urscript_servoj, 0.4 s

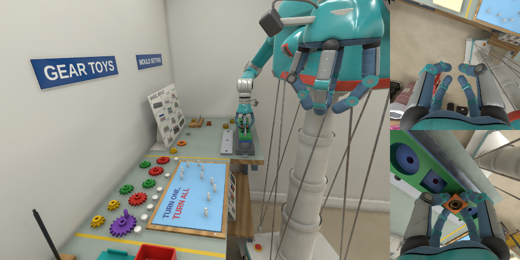R joints 10 53 -58 127 35 -84 -8, 212 -255 102, -1 2 -100, 26 96 2, 27, tips 0 -20 122, 21 0 122, 0 20 123, -19 0 122. L joints 32 100 -29 129 -80 84 -2, 314 414 398, 1 0 -100, 72 -70 0, 21, tips 0 18 123, 18 0 123, 0 -17 123, -17 0 123. Torso joints 652. Base. Camera 510 667 477, -3 -93 -37, -100 6 -7
servoj([0.1730, 0.9191, -1.0112, 2.2248, 0.6079, -1.4584, -0.1451]) # right
rq_move(200) # right
set_thumb([0.000, -0.020, 0.122]) # right
set_index([0.021, 0.000, 0.122]) # right
set_middle([0.000, 0.020, 0.123]) # right
set_ring([-0.019, 0.000, 0.122]) # right
servoj([0.5594, 1.7502, -0.5085, 2.2460, -1.3989, 1.4707, -0.0366]) # left
rq_move(212) # left
set_thumb([0.000, 0.018, 0.123]) # left
set_index([0.018, 0.000, 0.123]) # left
set_middle([0.000, -0.017, 0.123]) # left
set_ring([-0.017, 0.000, 0.123]) # left
set_torso([0.652])
set_base([0.000, 0.000, 0.0000])

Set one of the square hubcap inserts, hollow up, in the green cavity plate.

servoj([0.1726, 0.9194, -1.0094, 2.2262, 0.6091, -1.4598, -0.1415]) # right
rq_move(194) # right
set_thumb([0.000, -0.023, 0.122]) # right
set_index([0.023, 0.000, 0.123]) # right
set_middle([0.000, 0.022, 0.123]) # right
set_ring([-0.021, 0.000, 0.122]) # right
servoj([0.5602, 1.7491, -0.5085, 2.2457, -1.3992, 1.4720, -0.0361]) # left
rq_move(211) # left
set_thumb([0.000, 0.018, 0.122]) # left
set_middle([0.000, -0.017, 0.122]) # left
set_ring([-0.018, 0.000, 0.123]) # left
set_base([0.000, 0.000, 0.0005])
